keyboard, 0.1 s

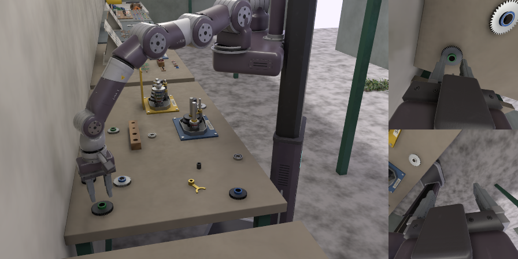R 156 336 1815, 0 100 0, 33 0 94, 94. L -277 596 838, 1 100 1, 89 -1 46, 38. Base. Camera 648, -1 43 90, 100 1 0

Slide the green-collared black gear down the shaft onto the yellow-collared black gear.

L> f2
